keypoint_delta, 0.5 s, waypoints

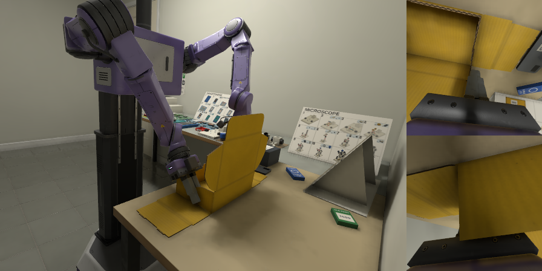R 13 330 552, 48 77 -43, 67 -1 74, 6. L 178 255 721, 18 96 -20, 67 3 74, 0. Base. Camera 1106, 2 25 97, 100 -9 0

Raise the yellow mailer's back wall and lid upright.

R465503463505500504496500495 L562503572414502479415490481 B500500500
